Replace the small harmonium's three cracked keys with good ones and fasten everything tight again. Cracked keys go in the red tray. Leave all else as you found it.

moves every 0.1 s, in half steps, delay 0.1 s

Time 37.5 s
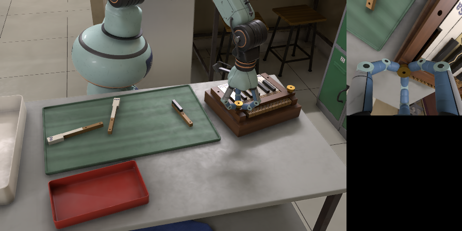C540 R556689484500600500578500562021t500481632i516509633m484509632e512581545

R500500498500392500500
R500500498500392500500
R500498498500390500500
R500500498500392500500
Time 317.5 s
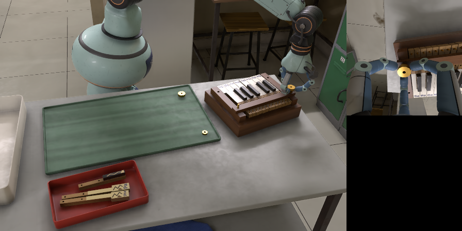C540 R603689507500600500401500512029t500476633i519511633m481510632e534601554

R500500500500400500500
R500500498500398500500
R500500498500398500500
R500500500500398500500
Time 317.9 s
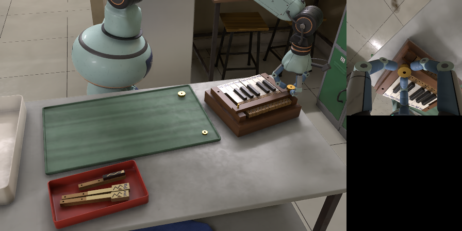C540 R603689507500600500426500432031t500476633i520512633m480511632e534602554

R500500500500396500500
R500500500500398500500
R500500500500400500500
R500500500500396500500
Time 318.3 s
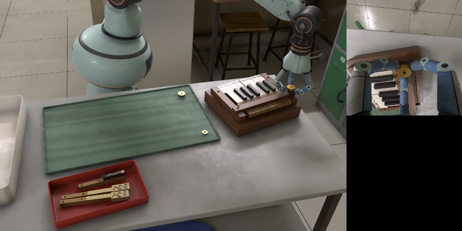C540 R603689507500600500496500400031t500476633i520512633m480511632e534602554

R500500500500398500500m500501501
R500500500500398500500
R502500500500400500500
R502500500500398500500
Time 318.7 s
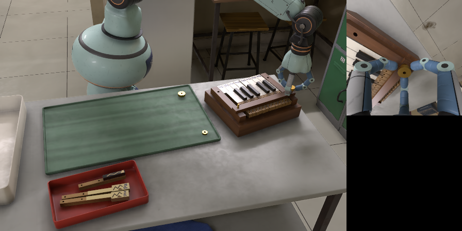C540 R604689507500600500567500426031t500476633i520512633m480512633e534602554

R500500500500396500500
R500500500500398500500
R500500500500398500500
R500500502500398502500
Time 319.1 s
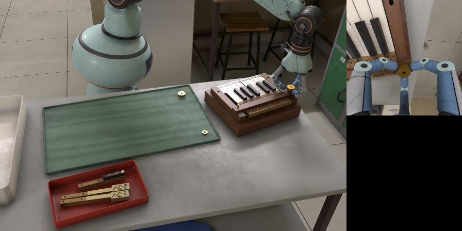C540 R604689507500600500600500495031t500476633i520512633m480512633e534602554

R500500502500398500500
R500500500500398500500
R500500500500398500500
R500500502500398500500
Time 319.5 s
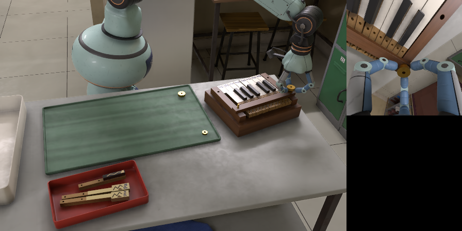C540 R604689507500600500575500567031t500476633i520512633m480512633e534602554

R500500500498398500500
R500500500498400500500
R500500500500400500500
R498500500500400500500
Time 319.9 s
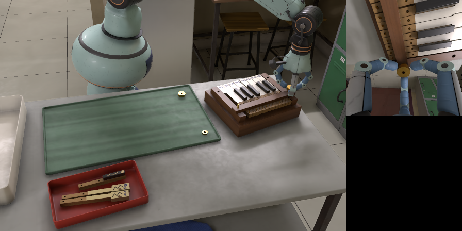C540 R604689507500600500507500600031t500476633i520512633m480512633e534602554

R498500500500396500500
R500500500500396500500
R500500500500406500500
R500500500500442500500
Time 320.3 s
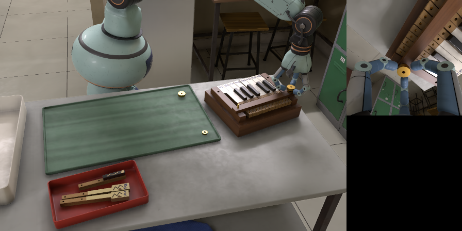C540 R603689507500600500442500582031t500476633i520512633m480512633e534601554

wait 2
R500500500500500500500
hold
Rt500505500i495498500m505497500
hold
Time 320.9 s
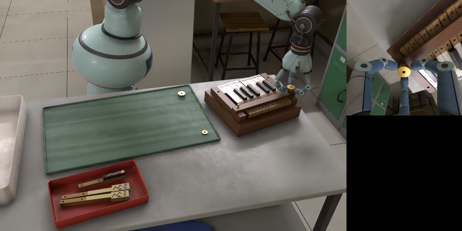C540 R603689507500600500429500571031t500476633i520512633m480512633e534601554

R500500500500504500500t500505500i496497500
R500500500500508500500t500499500i500499500m505497500
R500500500500518500500t500500499i499499499m501499499
R500502500500550500500t500502498i495497497m504497497
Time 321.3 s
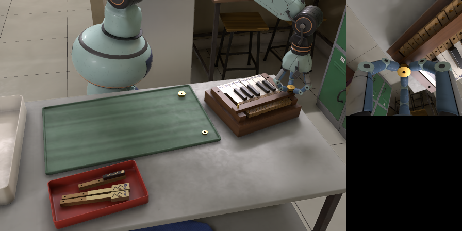C540 R603689507500600500433500574023t500479633i518510633m485509634e534601554

R500502500500584500500
R500500500500600500500t500503498
R500500500500600500500m504497497
R500500500500604500500t500504498i495498497
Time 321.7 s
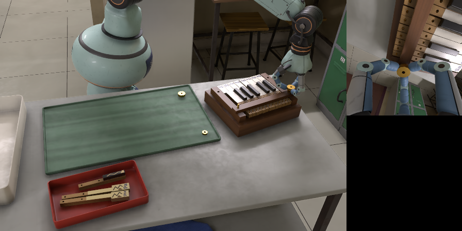C540 R604689507500600500490500599022t500479632i516509632m485509633e534601554

R500500500500600500500m505497497
R500500498500602500500i495497497
R500498500500604500500
R498498500500602500500
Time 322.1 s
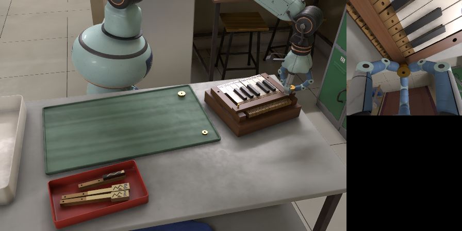C540 R604689507500600500570500572021t500480632i516509632m485509633e534602554

R498500500500602500500
R498500500500602500500
R498500500500600500500
R498500500500600500500
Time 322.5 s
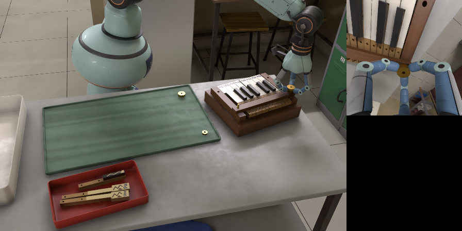C540 R604689507500600500600500502021t500480632i515510632m485509633e534602554

R498498500500602498500
R498498502500604498500
R498500502502604500500
R500500502502602500500
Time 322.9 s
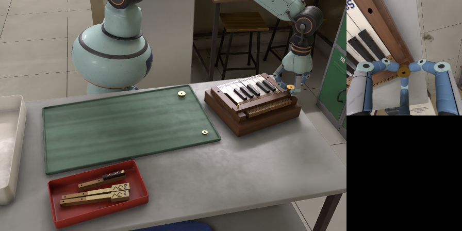C540 R604689507500600500573500431021t500480632i516510632m485510633e534602554

R500500502500602500500i496496497m505495496
R500498502500600500500
R500498502500602500500
R500500502500602500500
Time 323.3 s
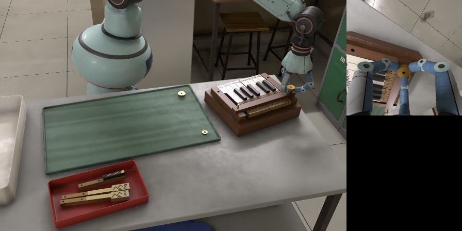C540 R603689507500600500513500401021t500480632i516510632m485509632e534602554

R500500502500600500500
R500500502500602500500
R500498502500604500500
R500498502500604500500
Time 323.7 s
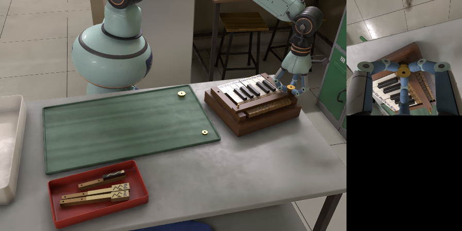C540 R603689507500600500440500420021t500480632i516509632m485509632e534602554

R502500502498602500500
R502500502498602500500
R502498502500600500500
R502498500500602500500
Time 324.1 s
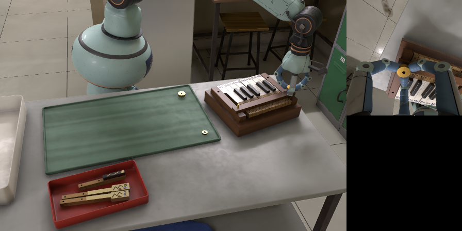C540 R603689507500600500400500495021t500480632i516509632m485509632e534602554

R502500500500596500500
R500500500500558500500
R500498500500522500500
Rt500502499i496497498m503496498
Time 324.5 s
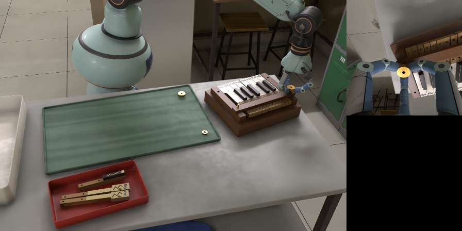C540 R603689507500600500408500540021t500480632i516509632m485509632e534602554

Ri497498498
hold
Rm503497498
Rt500501500i498499499m502498499
R500500500500498500500t500500499i500499500m501500500
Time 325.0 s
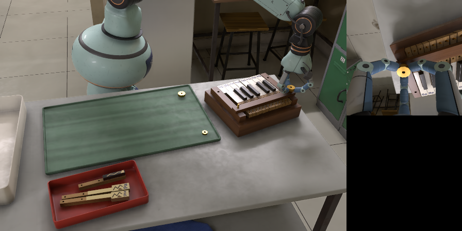C540 R603689507500600500408500540022t500479632i516509632m485509633e534601554

R500500500500494500500t500498500i502501500m498501500
R500500500500490500500t500496500i503502500m497502500
R500500500500468500500t500497500
R500500500500430500500t500499500
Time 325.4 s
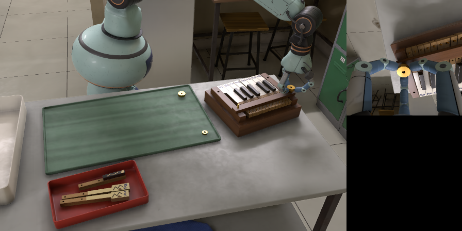C540 R603689507500600500404500528028t500476633i519511633m482510633e534601554

R500500498500406500500i501501500m498501500
R500500498500396500500
R500500500500396500500
R500500500500398500500
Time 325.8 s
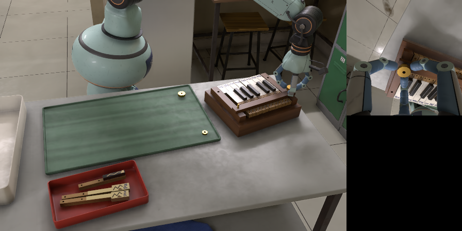C540 R603689507500600500407500464030t500476632i520512633m481511633e534602554

R500500500500396500500
R500502500500396500500
R500500500500396500500
R500500500500396500500
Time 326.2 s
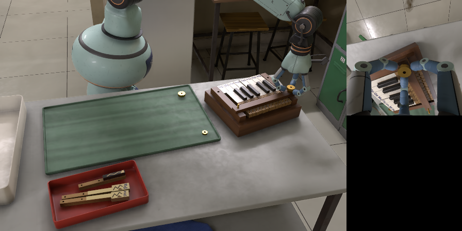C540 R603689507500600500460500408030t500476632i520512633m480511633e534602554

R502500500500396500500
R502500500500396500500
R500500500500394500500
R500500500500398500500
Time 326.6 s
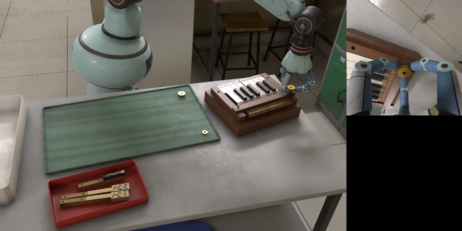C540 R604689507500600500537500407030t500476632i520512633m480511633e534602554

R500500500500396500500
R500500500500394500500
R500500500500398500500
R500500500500396500500
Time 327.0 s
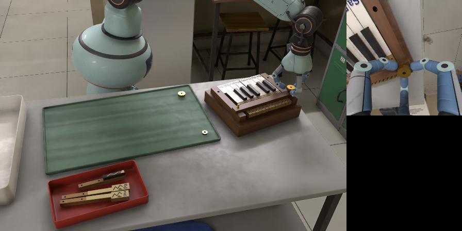C540 R604689507500600500592500461030t500476632i520512633m480511633e534602554

R500500500500396500500
R500500500500396500500
R500500502500398500500
R500500502498398500500
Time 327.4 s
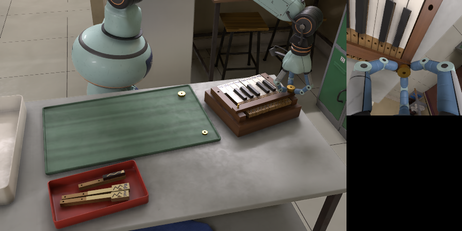C540 R603689507500600501588500547030t500476632i520512633m480511633e534602554

R500500500498396500500
R500500500500396500500
R500500500500396500500
R500500500500394500500
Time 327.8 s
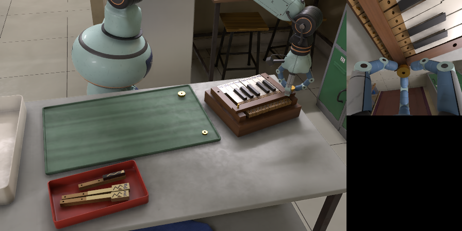C540 R603689507500600500537500593030t500476632i520512633m480511633e534601554

R500500500500396500500
R500500500498398500500
R500500500498420500500
R500500500500462500500
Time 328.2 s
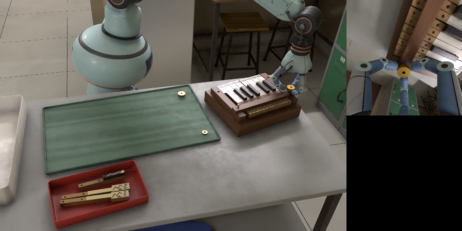C540 R603689507500600500458500591030t500476632i520512633m480511633e534601554

hold
hold
hold
R500500500500502500500t500506500i496497500m505497500
R500500500500504500500
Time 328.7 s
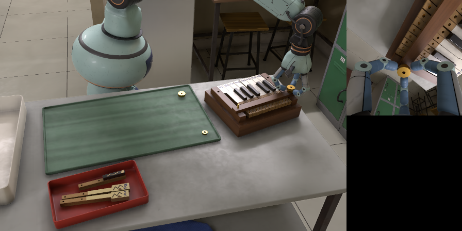C540 R603689507500600500454500589030t500476632i520512633m480511633e534602554

R500500500500508500500i496497500
R500500502500518500500t500499499i499500499m501500499
R500500502500550500500t500501498i496498497m504498497
R500500500500582500500t500504497i494497496m506496496
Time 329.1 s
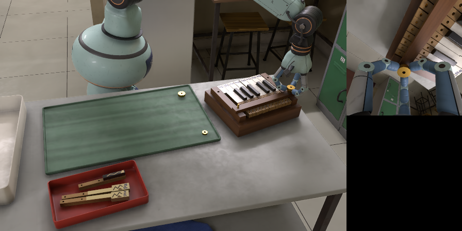C540 R603689507500600500465500594024t500479633i517510633m484510633e534601554

R500500500500596500500t500506497i492496495m507495495
R500498500500600500500i493496496
R500498500500600500500
R500498500500600500500i495496497
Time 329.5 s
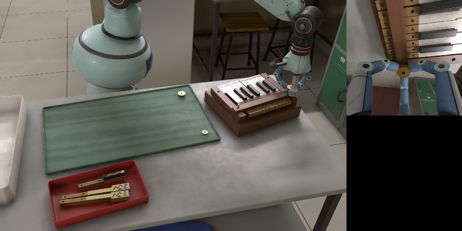C540 R604689507500600500528500596021t500480632i515509632m485509632e534601554

R500498500500600500500
R498498500500598500500
R498498500500600500500
R498498500500602500500
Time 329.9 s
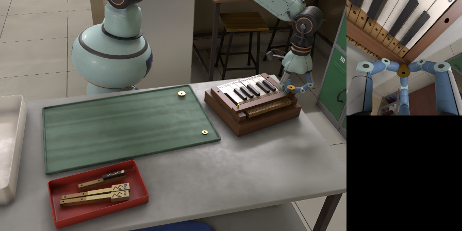C540 R604689507500600500586500551021t500480632i515509632m485509632e534602554

R498498500500602500500
R498500500500602498500
R498498502500600498500
R498498502502600500500
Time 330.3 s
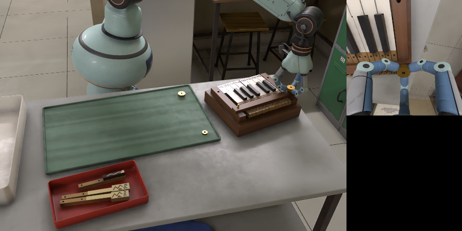C540 R604690507500600500597500476021t500480632i516509632m485509632e534602554

R498500502502600500500
R498498502500600500500i495495496m506494495
R498498502500600500500
R500498502500600500500
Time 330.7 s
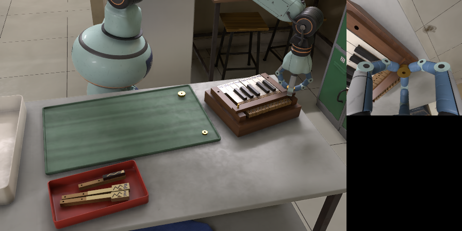C540 R604690507500600500554500416021t500481632i516510632m485509632e534602554

R500498502500600500500
R500498502500602500500
R500498502500600500500
R500498502500600500500
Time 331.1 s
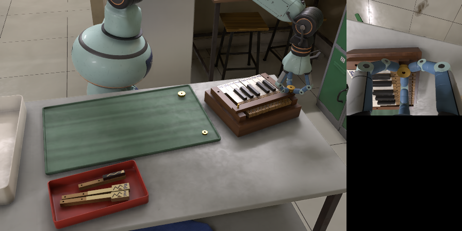C540 R603690507500600500480500402021t500480632i516509632m485509632e534602554

R500498502500598500500
R500498502498598500500
R500498502498590500500t500505497m505494496
R502498502500582500500
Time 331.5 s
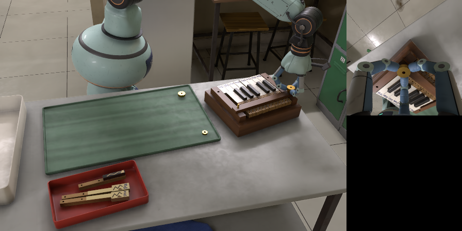C540 R603690507500600500418500442021t500480632i516509632m485509632e534602554

R502498502500568500500
R500498502500558500500
R500498500500552500500
R502498500500552500500
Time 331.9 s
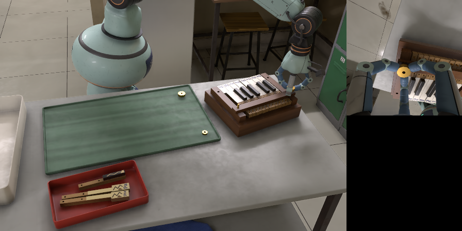C540 R603690507500600500400500498021t500480632i516509632m485509632e534602554

R502498500500552500500
R502498500500548500500i495496497m504494497
R500498500500530500500i495495496m505494496
hold
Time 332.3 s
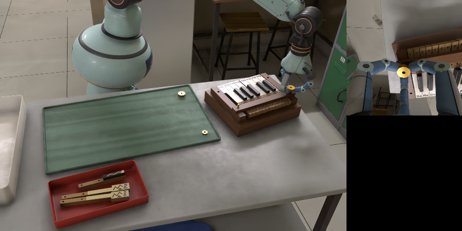C540 R603690507500600500405500531021t500480632i516509632m485509632e534602554

Ri496496497m504495497
Rt500504498i497497498m503495498
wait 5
Rt500502499i498498499m502498499
R500498500500496500500t500501500i499500500m501500500
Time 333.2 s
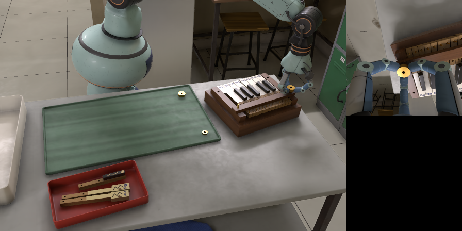C540 R603690507500600500406500535022t500480632i516509632m484509633e534602554

R500498500500492500500t500498500i502501500m498501500
R500498500500482500500t500496500i504502500m496502500
R500500500500450500500
R500500500500414500500t500499500
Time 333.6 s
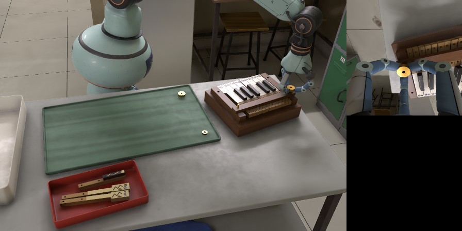C540 R603689507500600500403500524028t500477633i519511633m482510633e534601554

R500502500500398500500m498501500
R500500500500396500500
R500500500500396500500
R500500498500394500500
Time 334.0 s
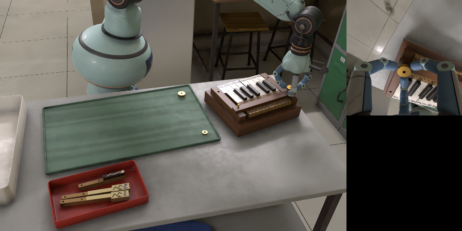C540 R603689507500600500413500450031t500477633i520512633m480511633e534602554

R500500498500396500500
R500500500500404500500
R500500500500442500500m500500499
R500500500500478500500
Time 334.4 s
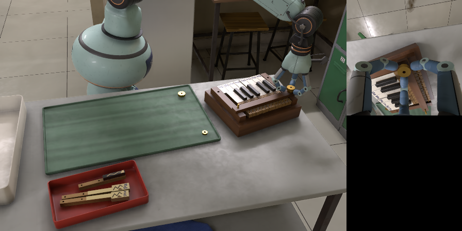C540 R603689507500600500469500405031t500477633i520512633m480511633e534602554

hold
hold
Rt500505500i495497500m504498500
hold
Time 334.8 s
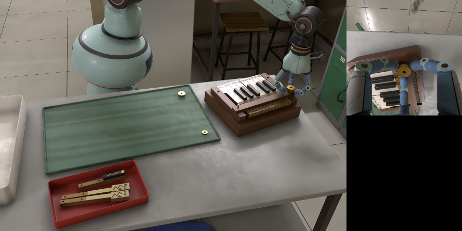C540 R603689507500600500473500404030t500477633i520512633m480511632e534602554

Rt500505500m504498500
Rt500499500i500500499m504498500
Rt500500499i498499498m501500499
Rt500502498i495497497m503498498
Rt500504497i492496496m504497497
Rt500504498
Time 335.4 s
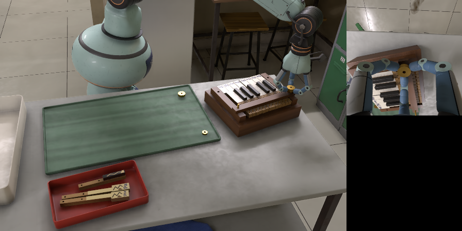C540 R603689507500600500472500404023t500480632i517510633m484509632e534602554

R500500502500502500500i494496497
R500500502500506500500
R500500500500512500500m505498497
R500500500500528500500t500504498i493496496m505497497
R500500502500544500500t500503498i494496496
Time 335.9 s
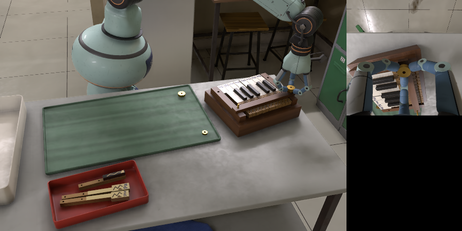C540 R603689507500600500468500405022t500481632i517509633m484509632e534602554

R500498502500550500500i494496497m504497498
R500498502500550500500m504497497
R500500502500550500500t500504498i493496496m505496497
R500500500500550500500i492495495m506496496
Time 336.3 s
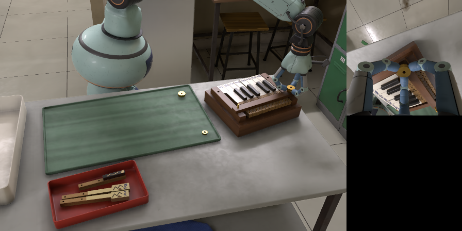C540 R603689507500600500437500423022t500481632i517509633m484509632e534602554

R500500500500552500500t500505498
R500498502500552500500t500504498i493496496m505496497
R500498502500550500500t500503499i494497497m503497498
R500500502500550500500
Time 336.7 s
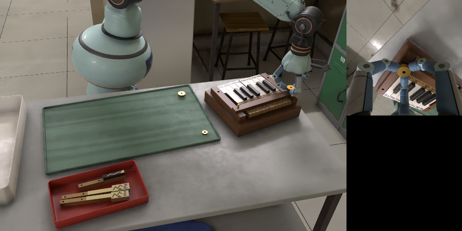C540 R603689507500600500412500453021t500481632i517509633m485509632e534602554

R500500500500550500500
R500500500500550500500t500503498
R500500500500550500500
R500500500500550500500
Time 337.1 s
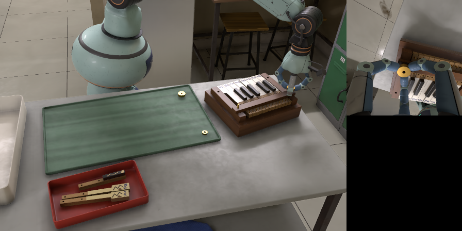C540 R603689507500600500400500494022t500480632i517509633m485509632e534602554

R500500500500550500500
R500498500500548500500
R500498500500528500500
R500500500
